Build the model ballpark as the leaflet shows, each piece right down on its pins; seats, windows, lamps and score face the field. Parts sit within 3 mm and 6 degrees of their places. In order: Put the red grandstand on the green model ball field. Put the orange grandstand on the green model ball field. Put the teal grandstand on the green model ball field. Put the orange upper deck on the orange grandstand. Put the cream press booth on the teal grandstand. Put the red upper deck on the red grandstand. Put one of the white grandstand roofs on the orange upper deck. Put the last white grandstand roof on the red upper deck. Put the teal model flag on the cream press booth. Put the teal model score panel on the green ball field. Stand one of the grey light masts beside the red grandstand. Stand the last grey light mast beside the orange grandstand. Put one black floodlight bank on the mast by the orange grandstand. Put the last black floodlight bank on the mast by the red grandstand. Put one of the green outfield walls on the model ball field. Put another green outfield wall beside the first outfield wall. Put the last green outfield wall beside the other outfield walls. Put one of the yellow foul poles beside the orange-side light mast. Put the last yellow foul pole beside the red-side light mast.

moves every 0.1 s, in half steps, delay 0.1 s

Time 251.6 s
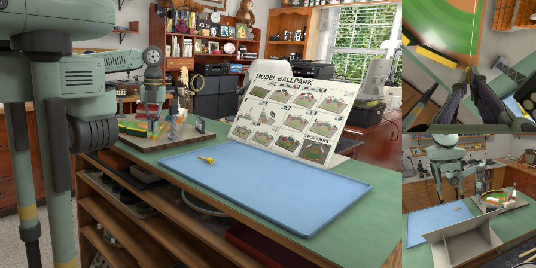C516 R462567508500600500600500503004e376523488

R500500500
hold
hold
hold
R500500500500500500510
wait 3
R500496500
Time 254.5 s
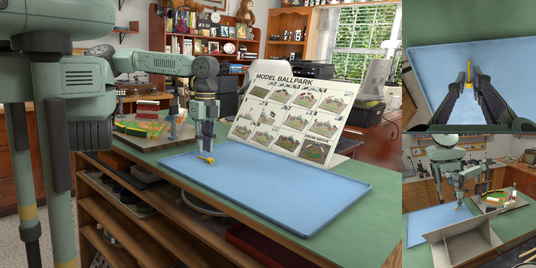C516 R508572475503600496579500562016e421512507

R500516500
R502530500
R502532498
R502526498
R500516500
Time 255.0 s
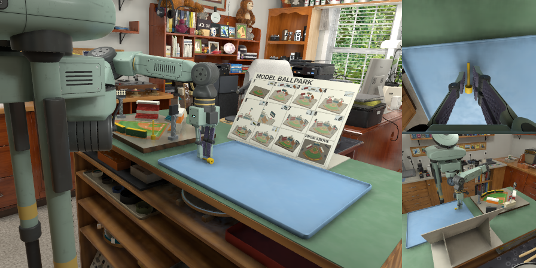C516 R508577474503600496579500562016e421514508

R500508500
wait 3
R500502500
hold
hold
R500502500500500500484
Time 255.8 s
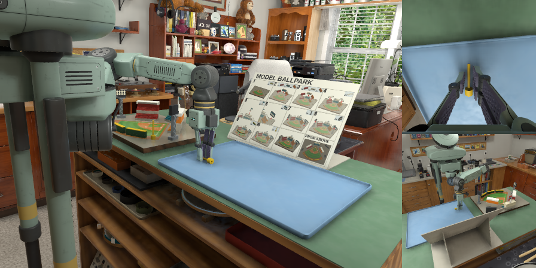C516 R508579474503600496579500562016e421514508

hold
hold
hold
hold
hold
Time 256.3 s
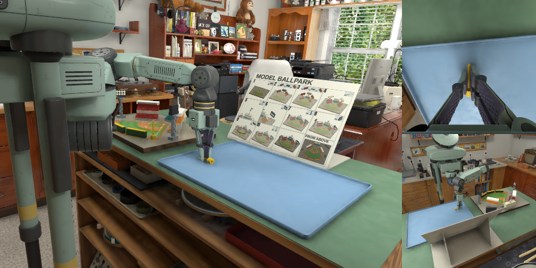C516 R508579474503600496579500562005e421514508

hold
hold
R500498500
R500492500
R500484500
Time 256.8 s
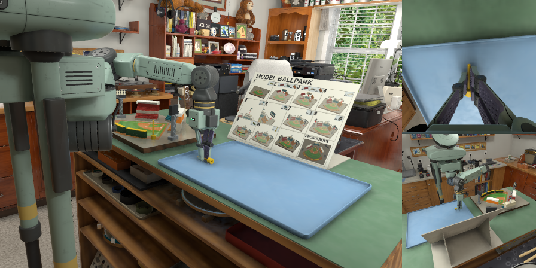C516 R508579474503600496579500562005e421514508

R500474500
R491458504500504500500
R471442508500510500500e469494490
R446438514500518502500e446502487
R420448518502526502500e425514484
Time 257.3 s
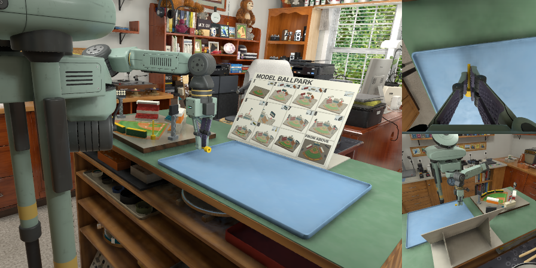C516 R504568476504600496582499558005e418512506

R404458521503532503500e412526481
R399462524503534503500e411534477
R395464527503536503500e409534469
R398466531505536505500e407508449
R401470536507536505500e404486429
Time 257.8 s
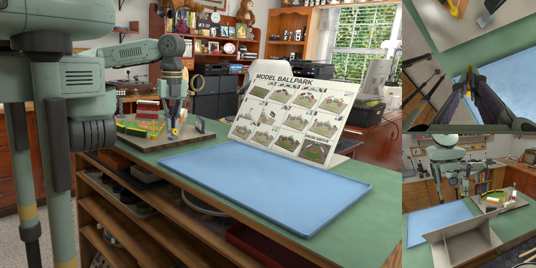C516 R479557482502600499595498532005e395519500

R403474544509538504500e407486420
R409482553511538504500e416486416
R415488562515536503500e425484410
R421492571517536502500e432496417
R426496574518536500500e442508425
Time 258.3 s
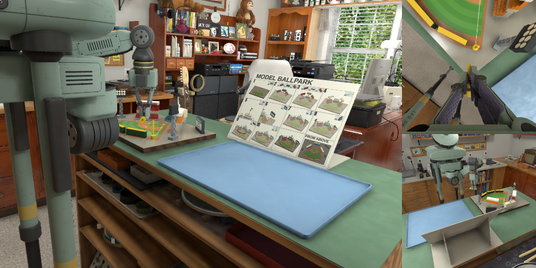C516 R455551495501600508600499499005e371517480

R427500578520538500500e447514426
R429500577522536497500e450528433
R431500577523536495500e456554450
R435502578525534492500
R436502580528534490500e466604477
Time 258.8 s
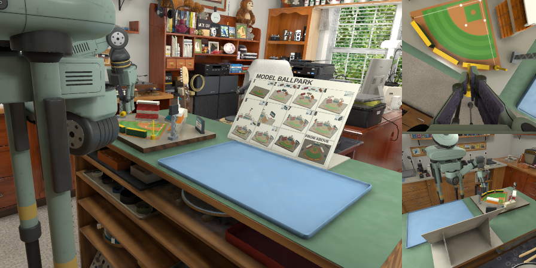C516 R437551515510596525594499466005e357523463

R443500576532530487500e477622489
R451502574535528484500
R457504573536526480500e501646496
R460502570538524475500e517660502
R462504570539522471500e528652498
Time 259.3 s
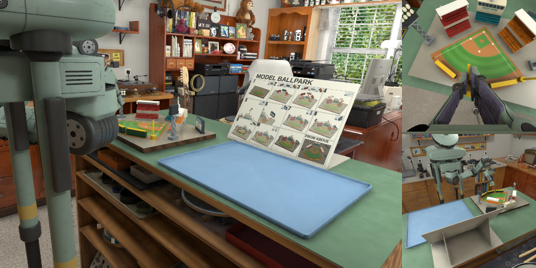C516 R423551535533583546582499442005e352554458

R464502567540520469500e529624483
R466502567540520467500
R464502567539520465500
R466502567537520465500
R465504565535518464500
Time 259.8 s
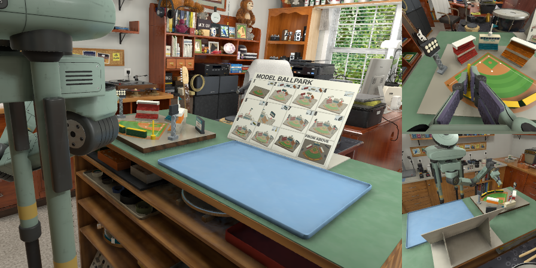C516 R413552553563549560569499427005e360586457

R467506563533518462500
R469520556530518461500
R477538546529514463500
R488544531523508472500
R498538517515502482500
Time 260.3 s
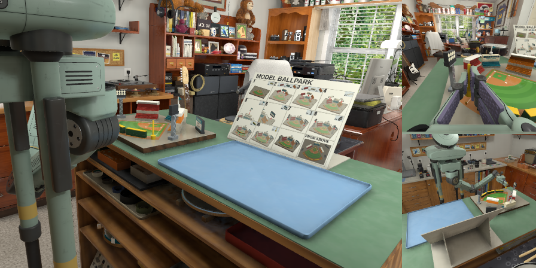C516 R406557567582509556557500418005e373602460

R503526503506500490500
R502518500503500495500
R500510500502500498500
R500506500
hold
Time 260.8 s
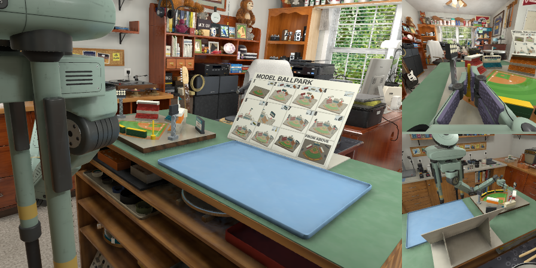C516 R406563568583500556556500417005e379609460

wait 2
R500502500
R500506500
R502510500
R502512500
R502510500
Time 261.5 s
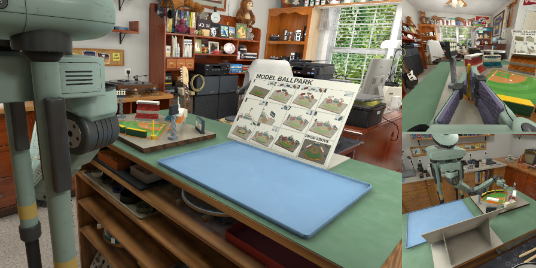C516 R406564568583500556556500417005e380610459

R500508500
R500508500
R500508500
R500508500
R500508500
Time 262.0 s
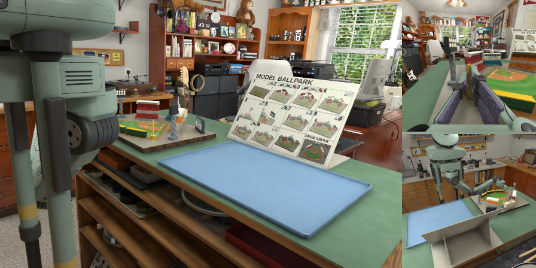C516 R406566568583500556556500417005e381611459

R500506502
R500504502
R500504500
hold
hold
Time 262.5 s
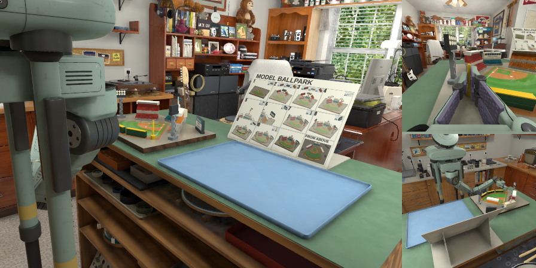C516 R406568568583500556556500417005e381611458

R500500500
hold
hold
hold
R500500500500500500510
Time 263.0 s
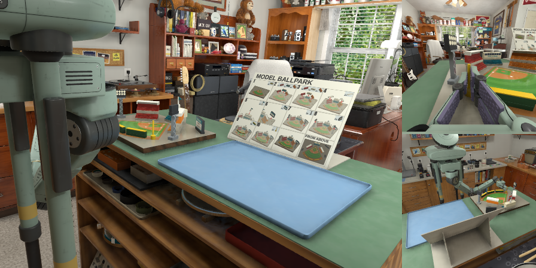C516 R406568568583500556556500417005e381611458

hold
hold
hold
R498498498
R488494492
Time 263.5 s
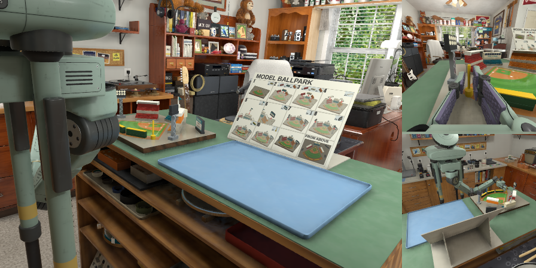C516 R406568568583500556556500417016e381611458

R478482482498500502500
R470460474493500508500
R470442468491500514500
R472430467488500519500
R477426468484500522500
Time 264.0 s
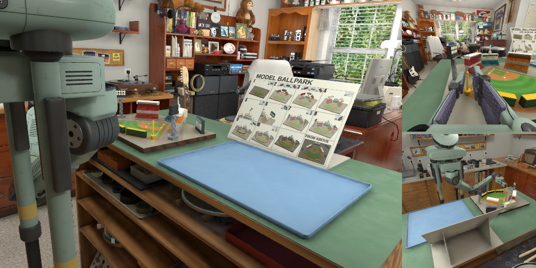C516 R400558562582508556556500417016e375607458

R479426470484500522500
R481432471486500521500
R487448478489500515500
R491464486492502510500
R494484493497502505500
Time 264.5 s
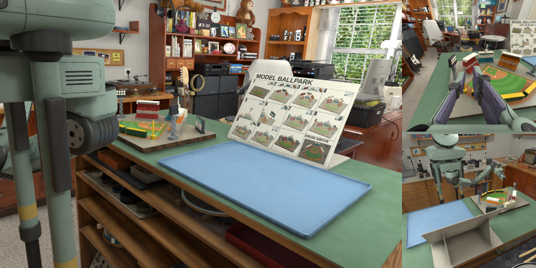C516 R395542555579529554557500418016e362588459

R499494496
R500498500
R500498500500500500500
hold
hold
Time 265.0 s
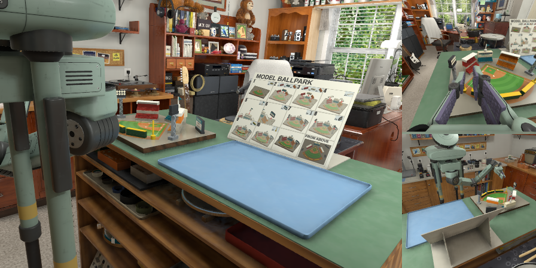C516 R395540554579531553556500417016e361585459

R494488491500500500540
R490474482500500500540
R487466476500500500540
R487468478500500500540
R491482488500500500536
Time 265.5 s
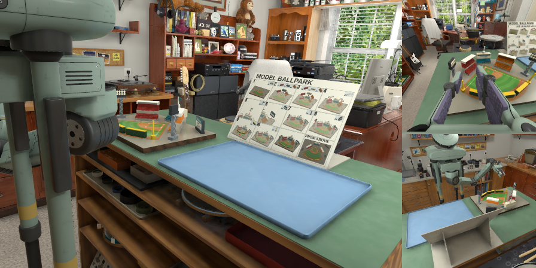C516 R393535551579531553556500417034e359583458

hold
R500500500
hold
hold
hold
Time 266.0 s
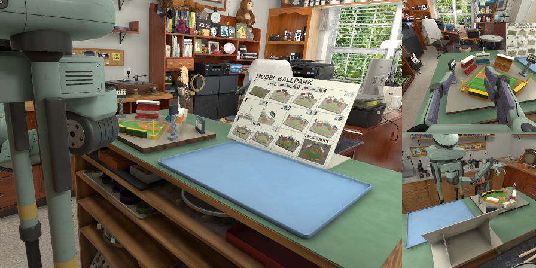C516 R392533550579531553556500417066e359581458

hold
hold
hold
hold
hold
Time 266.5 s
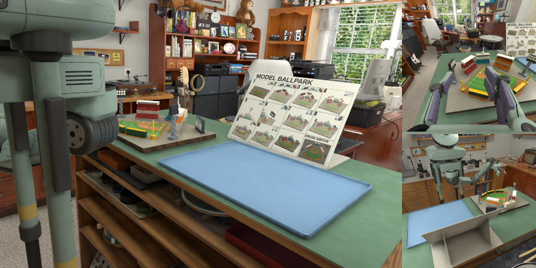C516 R392533550579531553556500417065e359581458

hold
hold
hold
hold
hold
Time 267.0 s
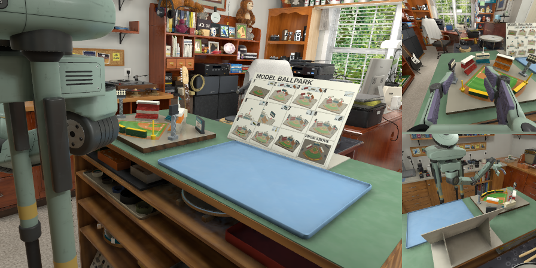C516 R392533550579531553556500417065e359581458

done
